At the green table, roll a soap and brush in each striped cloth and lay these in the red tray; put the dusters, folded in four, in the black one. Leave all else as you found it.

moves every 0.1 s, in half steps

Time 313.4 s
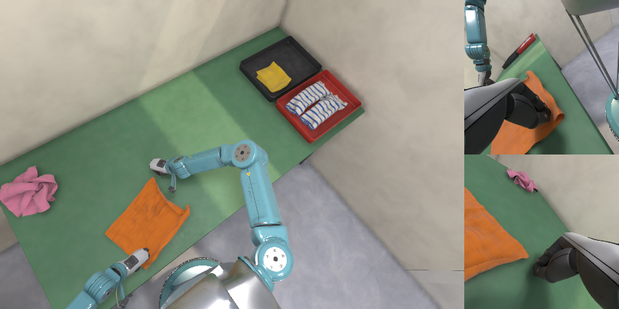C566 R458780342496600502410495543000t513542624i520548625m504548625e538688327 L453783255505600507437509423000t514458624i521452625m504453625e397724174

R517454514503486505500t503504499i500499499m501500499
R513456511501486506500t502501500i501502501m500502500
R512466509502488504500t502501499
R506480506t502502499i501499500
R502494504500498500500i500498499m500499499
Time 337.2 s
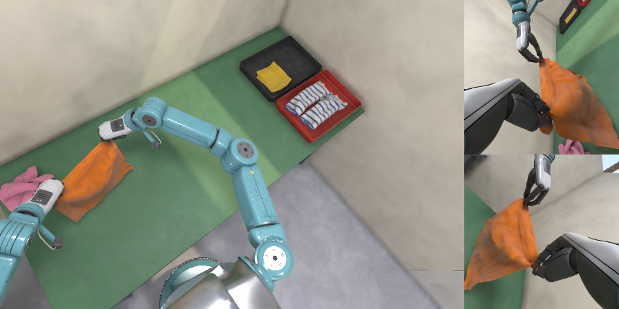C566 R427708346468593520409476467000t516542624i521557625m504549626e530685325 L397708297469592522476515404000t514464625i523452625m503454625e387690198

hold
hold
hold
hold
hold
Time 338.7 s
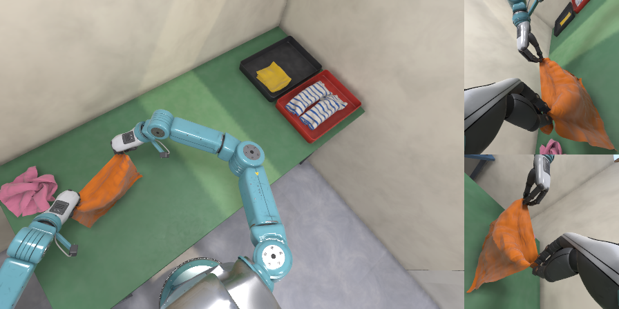C566 R435722341475596516407481468000t516542624i521557625m504549626e537691326 L404722292476595518477513403000t514464625i523452625m503454625e387697194

R540534474493500490500 L540534474494500489500
R540534474493500490500 L540534474494500489500
R540534474494500489500e535502502 L540532474493500490500
R541532475494500489500 L540532474493500490500
R541530475493500490500 L541532475494500489500
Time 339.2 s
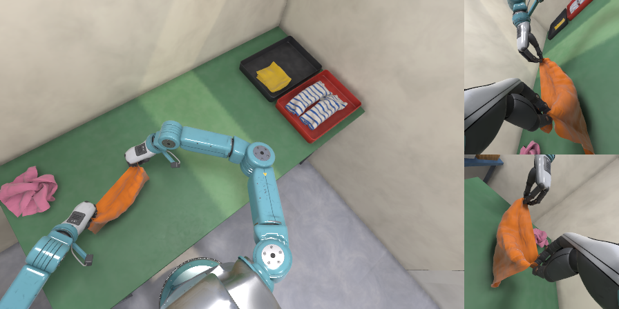C566 R447732333485598510406489469000t516543624i521557625m504549626e546693327 L417732284485598512478508403000t514464625i523452625m503454625e388702191

R542534473493500490500 L541534475494500489500
R542532473494500489500 L542530473493500490500
R543528475494500489500 L544528472493500490500
R544526472493500490500 L544526472494500489500
R546524471493500490500 L544524472494500489500
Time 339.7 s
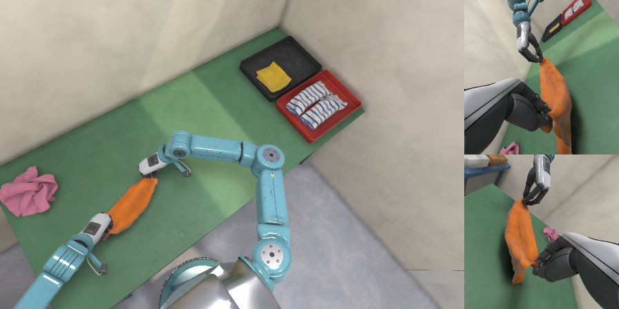C566 R459740326494600504405495470000t516543624i521557625m504549626e555695326 L428740277495600506479505402000t514464625i523452625m503454625e390707189

R546522471494500489500 L546522471493500490500
R547522473494500489500 L547520473493500490500
R545522474493500490500 L547522473494502489500
R544522472493500490500 L544522472494502489500
R537518476495500491500 L537518476495500491500
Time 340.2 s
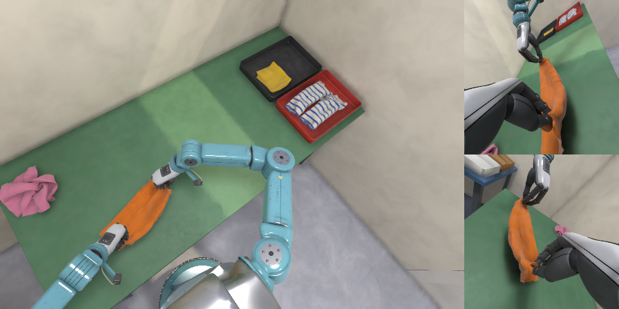C566 R472746318503600498405502470000t516543624i521557625m504549626e564696325 L441746269504600501479501402000t514464625i523452625m503454625e392712187

R529514482496498493500 L529514482495500496500
R515508490 L515508490496500497500
R505502497 L505502497499500498500
hold
L500500500
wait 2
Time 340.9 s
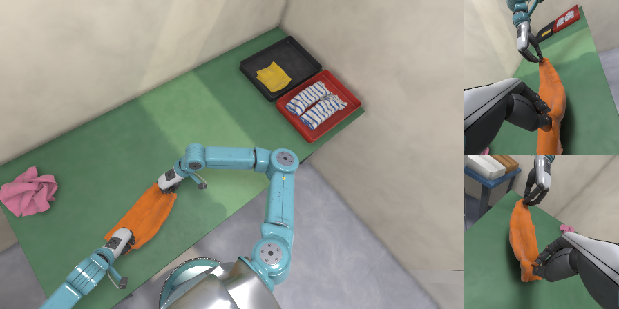C566 R476748315506600496405505469000t516543624i521557625m504549626e566696324 L445748266507600499479500402000t514464625i523452625m503454625e392714187

hold
R494508501501502502500 L490508503501500502500
R486518503e490502503 L480516506501502502500e494494489
R480526504501504502500 L472526506501504502500
R473528505502506504500 L468530508502504504500
R473532505502504504500 L466532509502504504500
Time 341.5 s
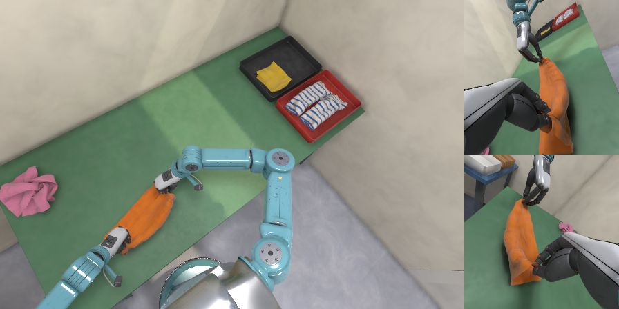C566 R472753316504600497404503472000t516543624i521557625m504549626e563698325 L440753268505600499477500403000t514464625i523452625m503454625e392713184

R473534510502504504500 L465532512504504503500
R474536512505502504500 L468536513505502504500
R475538513505500504500 L472538515503500505500
R475538516505500504500 L475538516503500505500
R475538518503500505500 L475538518505500504500
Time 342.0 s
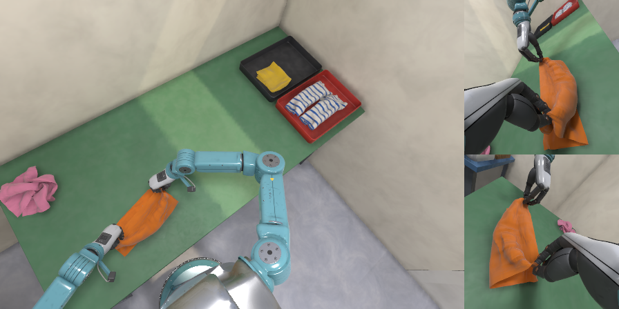C566 R465761319501600500404501473000t516543624i521557625m504549626e557703324 L432761271501600502475502403000t514464625i523452625m503454625e393715182

R475536518504500507500 L475538516506500506500
R475538518504500507500 L475538516504500507500
R475540516505500504500 L477538517503500505500
R477538517505502504500 L477538517503500505500
R482532512 L480532513
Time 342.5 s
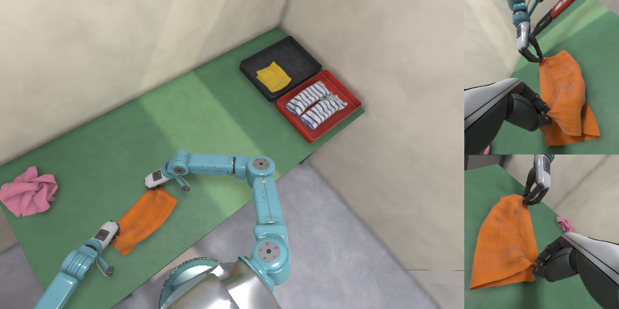C566 R458773324496600503404497474000t516543624i521557625m504549626e551709322 L425773276496600505475504403000t514464625i523452625m503454625e395719183

R485524510502500504500 L485524510504500503500
R492514507 L492514507
hold
R500500500
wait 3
L499500498
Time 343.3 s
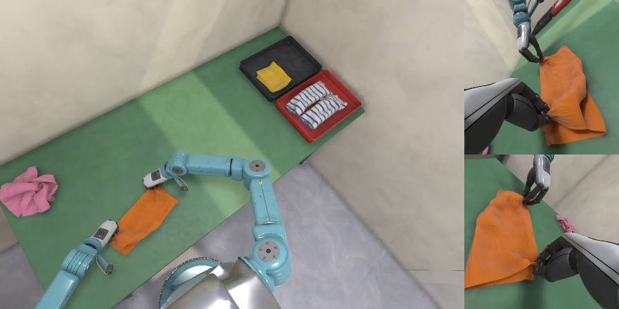C566 R456776326494600504404496474000t516543624i521557625m504549626e549711321 L423776278495600507475505403000t514464625i523452625m503454625e395720184

hold
L499500498
hold
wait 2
R507486496504498503500 L505488497500504504500
R513472491506496506500 L513474491502510508500
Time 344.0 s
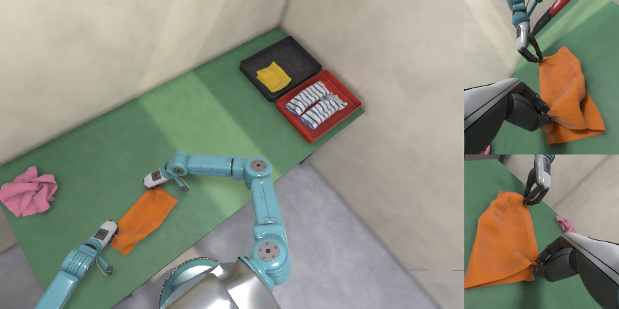C566 R456774325493600505404495473000t516543624i521557625m504549626e550711321 L423774277493599507472505404000t514464625i523452625m503454625e395719183

R520460487508494511500 L520460487506514511500
R524454485509494513500e547476507 L523454483507516512500
R525452484509492513500 L525450482506518515500
R525452482509492513500 L525450482506518515500
R525450482509494513500 L525450482508514514500
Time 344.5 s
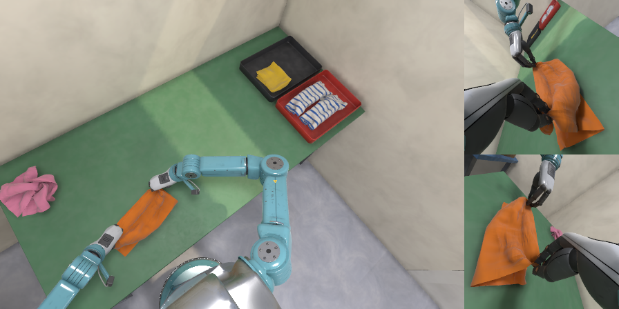C566 R462762321481597514407486466000t516543624i521557625m504549626e562705322 L429762273482597515457506410000t514464625i523452625m503454625e392715181

R525450484508496511500 L525450482508510514500
R527452483508498511500 L526450481508506514500e492486502
R526452481508500511500 L527452483508502514500
R526454481508500511500 L527454483508500511500
R526454481508500511500 L526454481508500511500
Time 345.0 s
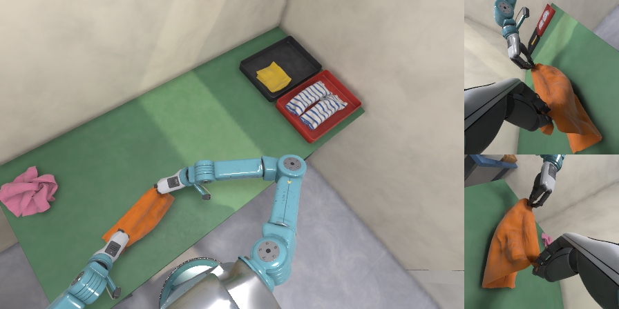C566 R469748317470593521409479463000t516543624i521557625m504549626e574700321 L436748268471593524453508412000t514464625i523452625m503454625e391713181

R528468480506500511500 L528466480505500509500
R530482479504500507500 L532482478503500505500
R533504477501498502500 L535504477
R536522474498498496500 L537522476499500498500
R536534474497500495500 L537532476495500496500
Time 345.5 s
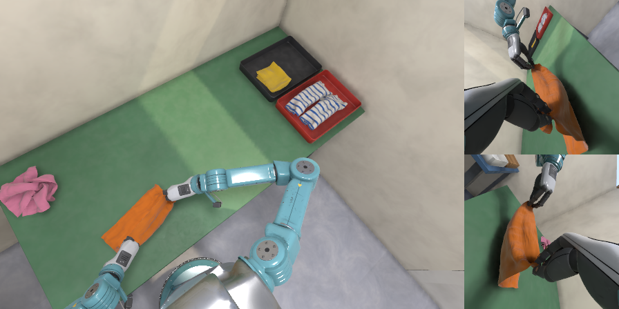C566 R478748311467592523410477462000t516543624i521557625m504549626e584697318 L444748262469592525453508412000t514464625i523452625m503454625e393716182

R535536477497500495500 L537536476495500496500
R532540478494500494500 L531542477495500496500
R528544480494500494500 L528546480496500493500
R523548483496500493500 L525548482496500493500
R522548486496500493500 L521548484496500493500e513518486
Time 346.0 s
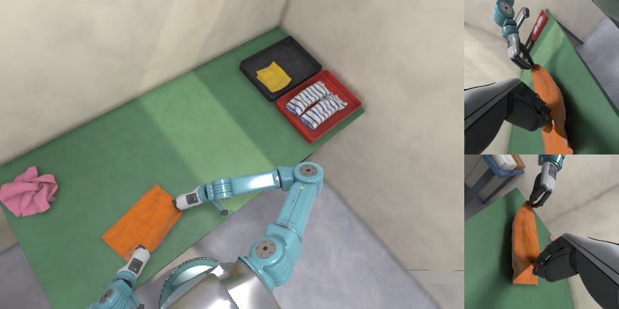C566 R486760305473594519409481463000t516543624i521557625m504549626e588698315 L452760257474594521454507412000t514464625i523452625m503454625e398724179

R518542488 L518542488497500495500e509512488
R513532491498500496500 L513532491496500497500e509510491
R508518493 L508518493e506508494
L504506498499500498500
hold
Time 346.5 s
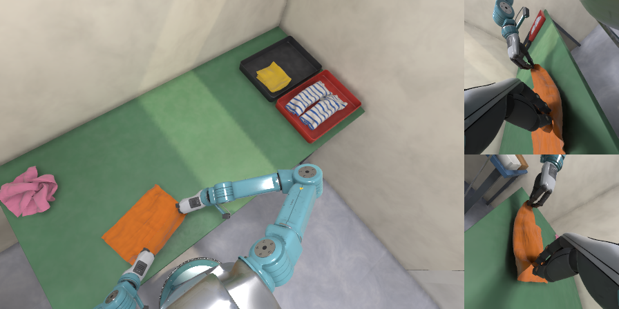C566 R488765303474595518409482463000t516543624i521557625m504549626e589700314 L455765255476595520454506411000t514464625i523452625m503454625e400726177

hold
R492500502500502500500 L488500504501502502500
R485502506501504502500 L477500508
R477504508501504502500 L466502514503502501500
R473502508501504502500 L459502517503504501500
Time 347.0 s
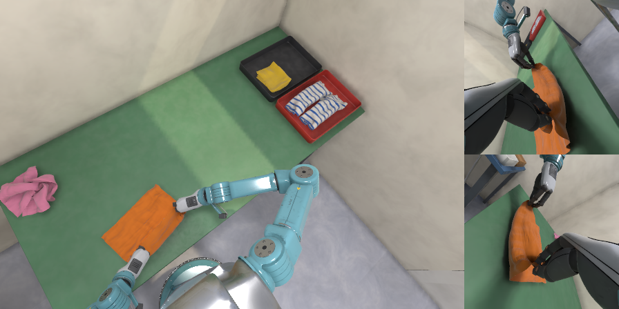C566 R484766305474595519408482466000t516543624i521557625m504549626e587702314 L450766257475595521453507412000t514464625i523452625m503454625e398724176

R469500510504504503500 L458502518504504503500
R468502513504506503500 L458502518
R467504518 L461504521503502501500
R465502523 L461504525
R464502526501500502500 L461502528
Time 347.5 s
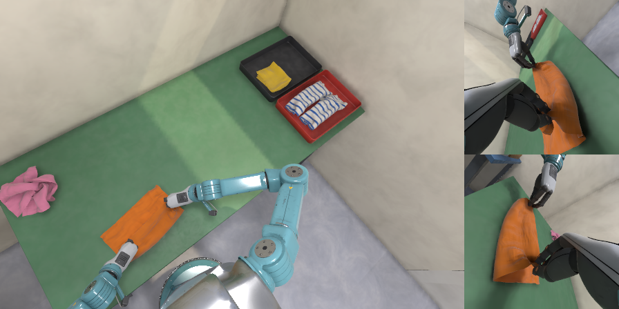C566 R476766309474594521407481468000t516543624i521557625m504549626e580707316 L440766262475594524451509414000t514464625i523452625m503454625e394719174

R465504528e466502514 L462502527
R465506528500500500500 L465506528
R465508528498500496500 L465510528497500499500
R465512528497500495500 L465512528495500496500
R466514530497500495500 L465516528496500493500
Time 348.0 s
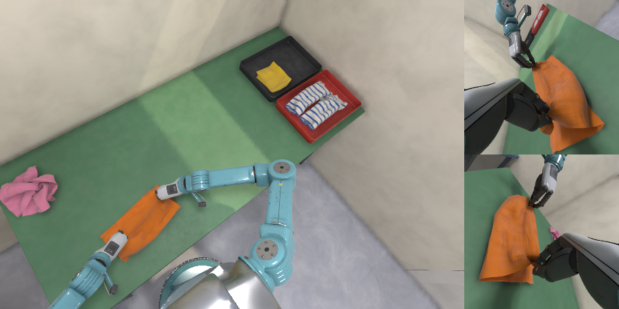C566 R466769317475595520407483468000t516543624i521557625m504549626e570708320 L429769271477595522451508413000t514464625i523452625m503454625e392715177

R467518527494500494500 L467518527496500493500
R467520527494500494500 L469520526494500494500
R469524526493500490500 L468524524491500491500
R472526524492500489500 L471526522492500489500e495484528
R478524519493502490500 L476524520493500490500
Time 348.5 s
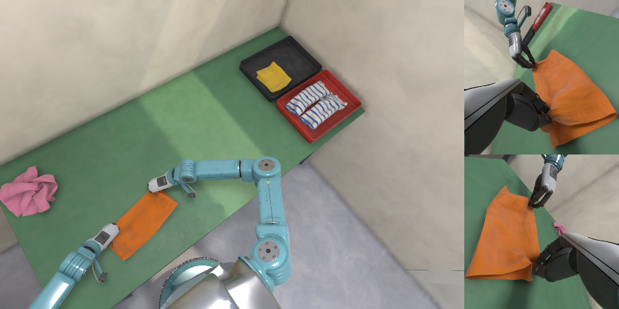C566 R458775323483598513406488469000t516543624i521557625m504549626e557709322 L421775277485598515451506413000t514464625i523452625m503454625e391712184

R484518513493502492500 L483520514493500492500
R490510507 L492510507
R496504502499500498500 L496502502
hold
hold
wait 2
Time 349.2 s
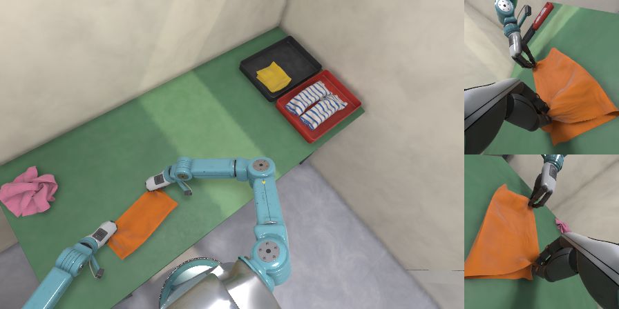C566 R456777324486598511405490470000t516543624i521557625m504549626e553710322 L420777278487598513451506413000t514464625i523452625m503454625e391711186

R500504500498500496500 L500504500498500496500
R500508500495500496500 L500510500494500494500
R500512500493500492500 L500514500493500492500
R500516500493500490500 L500516500493500492500
R500514500493500492500 L500514500493500492500
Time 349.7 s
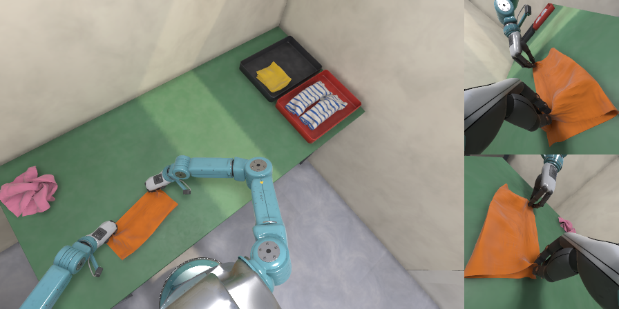C566 R457779324491599507405493470000t516543624i521557625m504549626e550711321 L420779278492599510452505413000t514464625i523452625m503454625e391711188

R500510500494500494500 L500510500494500494500
hold
L499502498499500498500
hold
L500502500
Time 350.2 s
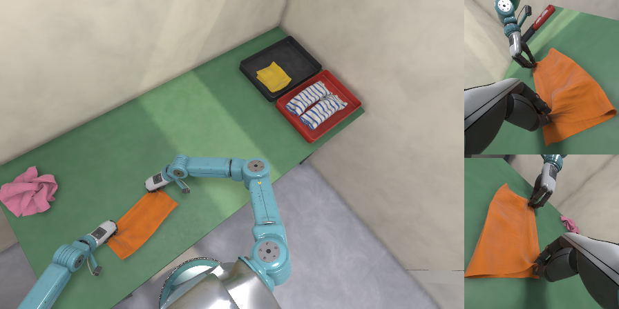C566 R457781324494600504405496471000t516543624i521557625m504549626e549711321 L420781278496600507452504412000t514464625i523452625m503454625e391711189

hold
hold
R501502502
hold
R501500502
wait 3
Rt500508497i499496498m501497497 Lt502487496i498506498m501501499
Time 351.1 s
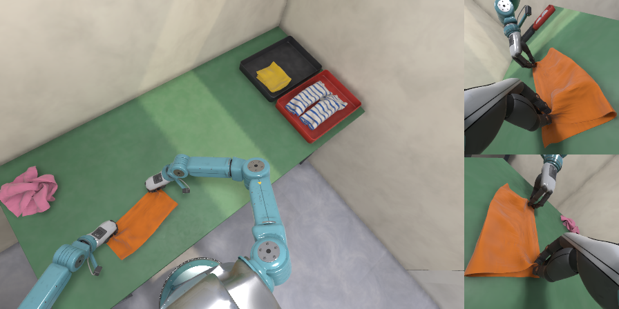C566 R457781324494600504405496471000t516543624i521557625m504549626e549711321 L420781278496600507452504412000t514464625i523452625m503454625e392711189

Rt499497499i500503499m500506499 Lt501498498i499495500m500491500
Rt499486500i500510500m500516499 Lt501510499i499482501m500483500
Rt499481501i500512501 Lt501515500i499483500m500481500
Rt499483501i500510501m500515500 Lt500516501i499480500m501484500
Rt500491500 Lt500508500i499489499m501489500
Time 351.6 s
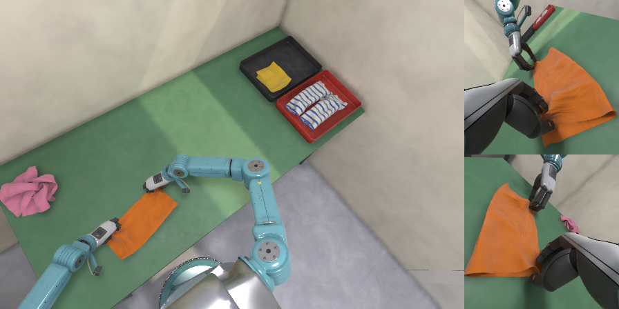C566 R457781324494600504405496471024t515527624i521568625m504565625e549711321 L420781278496600507452504412025t515475624i521434625m504435625e392711189

Rt500497500 Lt500503500i500494500
Rm500501500 Li500499500
hold
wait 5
R501486502 L496486497
R502470504 L495470496
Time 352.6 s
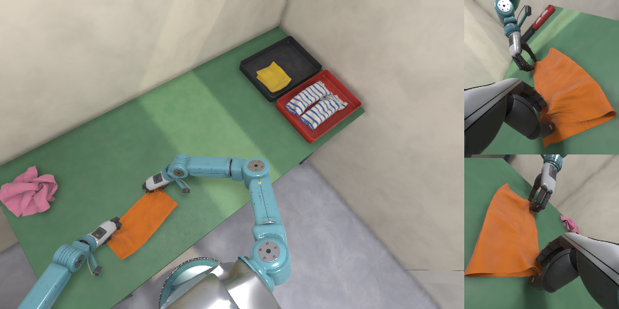C566 R457780324494600504405496471030t515524624i521570625m504569625e549711321 L420780278496600507452504413034t515478624i521429625m504429625e391711189

R504456503499500498500 L499456494
R508448498e514468513 L506448494497500499500
R510444493498500496500 L511444494496500497500
R509444488 L513444495497500495500
R508454489498500496500 L512454493
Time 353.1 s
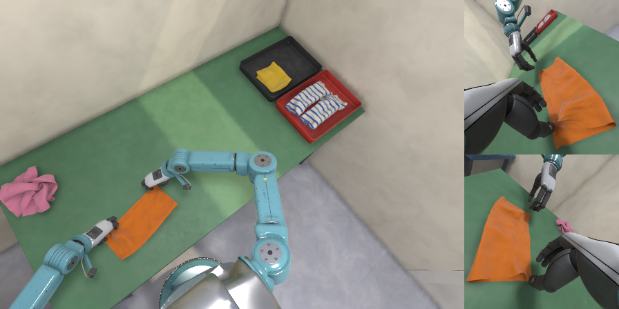C566 R459766323496600503404497471030t515524624i521570625m504569625e553703324 L422766276498600505452504412034t515478624i521429625m504429625e388705187

R506464490 L509464495499500498500
R503480494 L506480499
hold
L500500500
hold
hold
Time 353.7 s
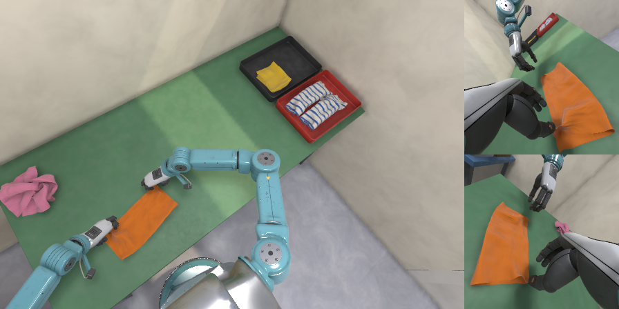C566 R460761322497600503404498471030t515524624i521570625m504569625e554701325 L423761276498600505452504412034t515478624i521429625m504429625e388703186

hold
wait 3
R499500494497508499500t500494500i500505500m500506500 L500500504500502500500t500506500i500494500m500494500
R500500487497516499500t500489500i500511500m500511500 L501500506499504498500t500511500i500489500m500488500e499492512
R502500483500524500500t500486500i500514500m500514500 L500500509499506498500t500512500i500488500m500488500
R505500479500530500500 L501500511500508500500
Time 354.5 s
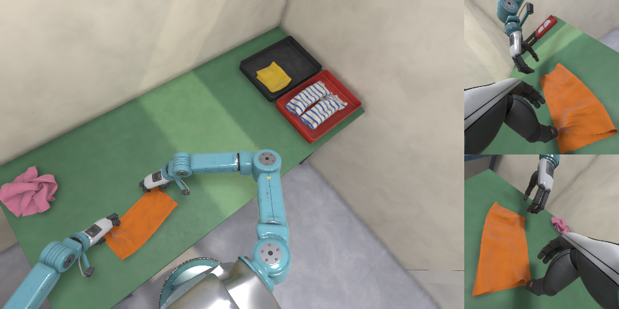C566 R460761319498600502401498484052t515513625i521581625m504581625e555701325 L423762277499600504449504414055t515488624i521418625m504418625e388702188

R504502478499534498500t500494500 L502500512500508500500
R501500477499534498500 L501498515499508498500
R501500477498534501500 L499500514499508498500
R503500476498534501500 L500500513500508500500
R504500478498534501500 L502500512500508500500
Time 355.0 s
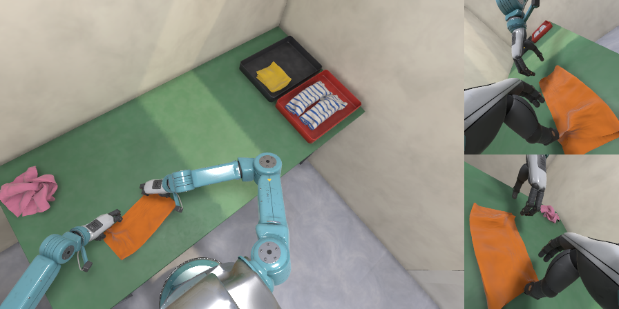C566 R461762313499600502401498512059t515510625i521584625m504584625e557705324 L423762280500600504443503418059t515491624i521416625m504416625e389703192

R502500478499532498500e491514496 L500500513499508498500
R502500478499532498500e486514496 L500500513499510498500
R501500477500534500500 L499500512500510500500
R501500477498534501500 L501500511500508500500
R501500477498534501500 L502500512500508500500
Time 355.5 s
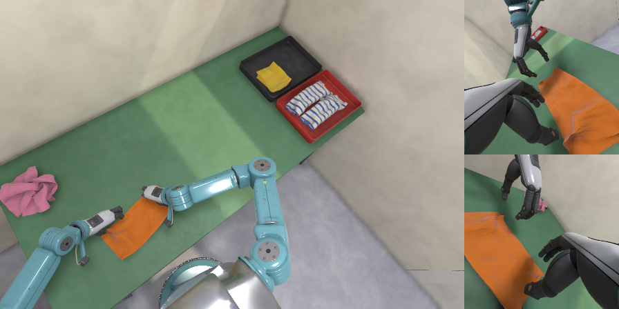C566 R461761307499600501410499545059t515510625i521584625m504584625e553710322 L424761284501600504436504423059t515491624i521416625m504416625e390703196

R502500478499534498500 L500500513499508498500
R502500478499534498500 L500500513499508498500
R501502477500532500500 L502502512500508500500
R501502477500532500500 L504502512500508500500
R498506479499532498500e463520486 L507506512500508500500
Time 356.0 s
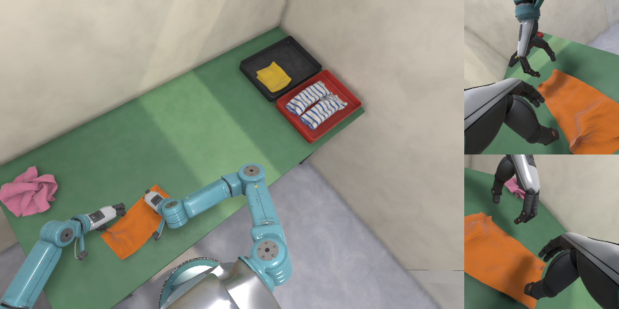C566 R462762301500600500428499570059t515509625i521584625m504584625e546717318 L424762287502600503430504429059t515491624i521416625m504416625e392704201

R494510480499534498500e459520483 L507510512498508501500
R490512481500534500500 L511512512498508501500
R491514480500532500500 L511512512500508500500
R491514480500532500500 L511514512500508500500
R490512481500532500500 L511514512500508500500
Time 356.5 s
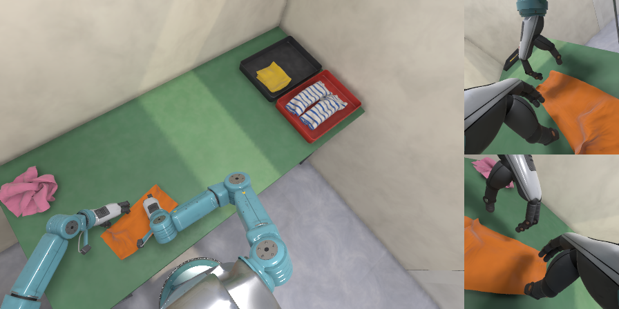C566 R459765296500600500453500588059t515510625i521584625m504584625e535723312 L427765291502600502425503434059t515491624i521416625m504416625e395706206

R489514483500534500500 L513514511500508500500
R491514482500534500500 L513514511500508500500
R490514481500532500500 L513514511501508502500
R490514481500532500500e457508475 L513512511501508502500
R489514479500532500500e443466504 L510512510498508501500
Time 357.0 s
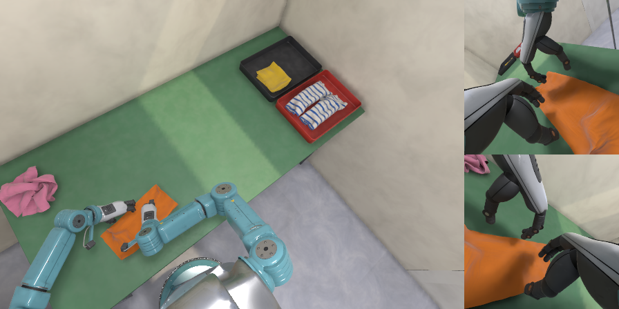C566 R457769290500600500483500598059t515509625i521584625m504584625e525729304 L430769294502600502420503440059t515491624i521416625m504416625e399708211

R490512481500532500500e435440515 L511514512498508501500
R490512485500534500500e439442508 L511514512500508500500
R491514484499534498500e444458496 L513514511500508500500
R491512482499534498500e448468487 L513512511500508500500
R491512482500532500500e457476483 L511512512500508500500
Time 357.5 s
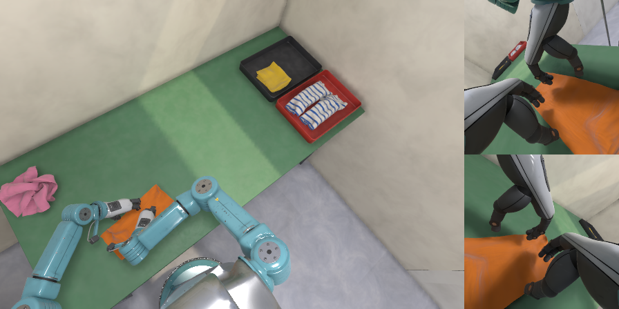C566 R454772286500600500511500599059t515509625i521584625m504584625e509716304 L433772297502600501416502446059t515491624i521416625m504416625e404710217

R492510486500528500500e467484481 L510510510500506500500
R494508489500522500500e476492486 L508508507501504502500
R496504493e486496491 L505506504
L501502502500502500500
R500500500500500500500
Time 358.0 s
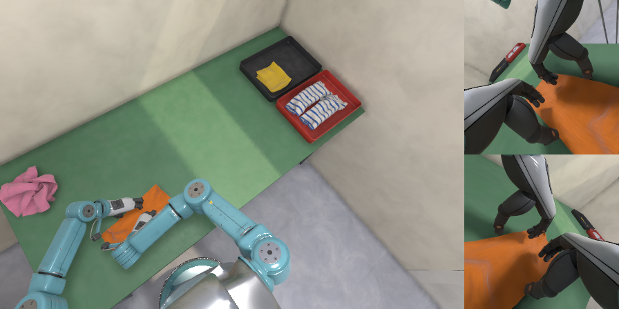C566 R453774284500600500526500597059t515509625i521584625m504584625e503714301 L435774298502600501414502449059t515491624i521416625m504416625e406711219

hold
R500502500 L500502500
R500510500 L500510500
R502520499 L502520499
R504530498 L502530499
R504534498 L502534499
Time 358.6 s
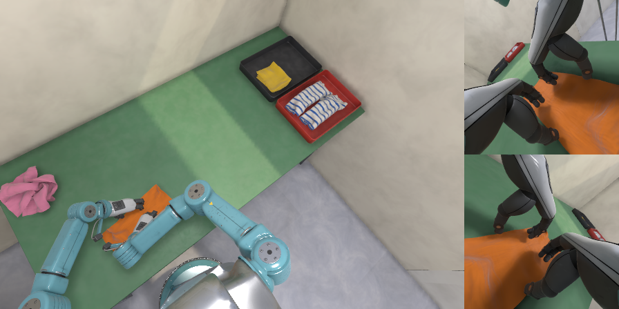C566 R453778284500600500526500597059t515509625i521584625m504584625e504716300 L435778298502600501414502449059t515491624i521416625m504416625e408713220

R502532499 L502532499
R500524500 L500524500
R499516498 L500516500
R499510498 L502510499
R500506500 L499508498
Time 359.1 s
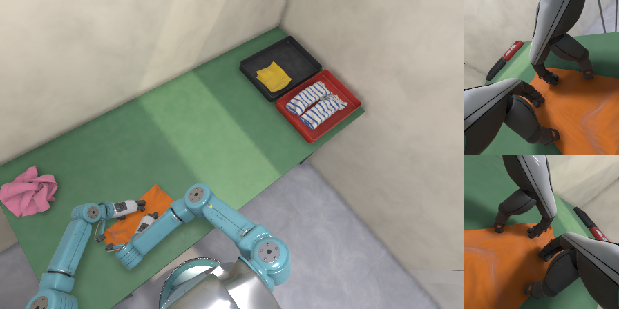C566 R453783283500600501526500597059t515510624i521584625m504584625e504718298 L436783298502600501414502449060t515491624i521416625m504416625e410715220

hold
hold
Rt500506500i500495500m500495500 Lt500493500i500505500m500505500
hold
Ri500495500 Li500505500
Rt500505500i500495500m500495500 Li500505500m500505500
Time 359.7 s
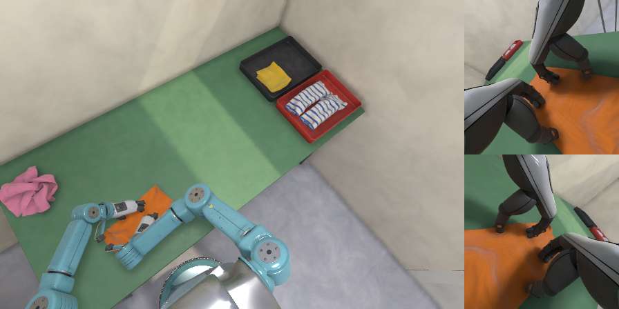C566 R453783283500600500526500597053t515512624i521581625m504580625e504718298 L435783298501600501414501449054t515489624i521421625m504420625e410715221

Ri500495500m500495500 Lt500495500i500505500m500505500
Rt500504500i500495500 Li500505500m500505500
Rt501504500i500495500m500496500 Lt500495500i500505500m500505500
Rt501505500i500495500m500496500 Lt500495500i500505500m500505500
Ri500495500m500496500 Lt500494500i500505500m500505500
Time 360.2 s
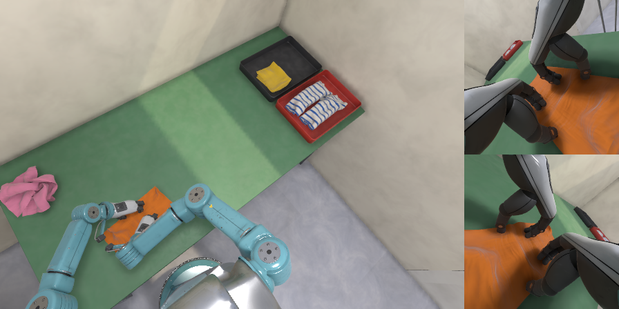C566 R453783283500600500526500597046t515514625i521576625m504575625e504718298 L435783298501600501414502449046t515487624i521427625m505426625e410715221

Rt500505500i500495500m500496501 Li500505500m500505500
Rt500505500i500494500m500496501 Lt501494500i500505500m500505500
Rt500505500i500494500m500495500 Lt501494500i500505500m500505500
Rt500505500i500494500m500494500 Li500505500m499505500
Rt500506500i500493500m500495500 Lt501494500i500505500m499505500
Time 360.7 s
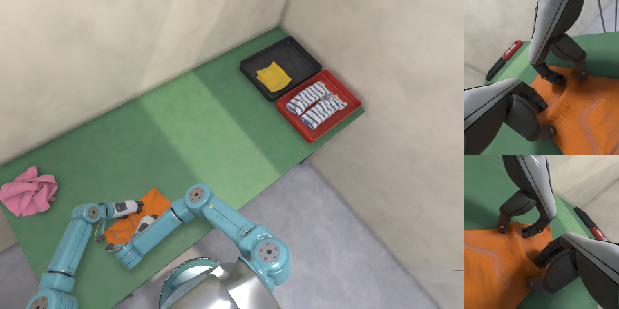C566 R453783283500600501526500597035t515519625i521570626m504569625e504718298 L435783298501600501414502449035t514484624i521434625m505433625e410715221

Ri500493500m500495500 Li500505500m500505500
Rt500506500i500493500m500495500 Lt501494500i500506500m500505500
Rt500506500i499492499m500495500 Lt501494500i500506500m500505500
Rt500506500i499492499m500495500 Lt500494500i500506500m500505500
Rt500507500i499492499m500494500 Lt500494500i500507499m500505500
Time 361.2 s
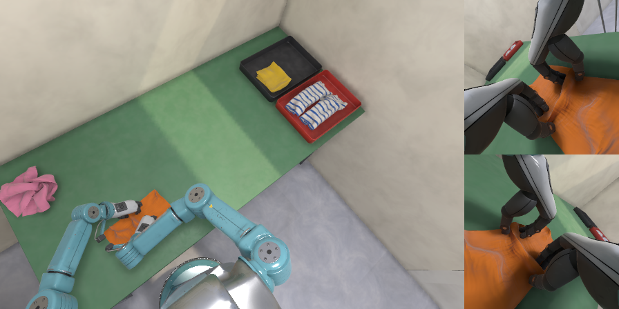C566 R453783284500600501526499597020t514526625i521561626m504561626e504718298 L436783298502600501414502449022t515478624i521441626m504441625e410715221

Rt501507500i500493500m500495500 Lt500494500i500508499m500505500
Rt501507500i500494500m500494500 Lt501494500i500507499m500506500
Rt501508499i500493499m500494499 Lt501493500i500506500m500506500
Rt500508499i500492498m500494499 Lt501493500i500506499m500506500
Rt500508499i500492498m500494499 Lt501496499i500504499m500502499
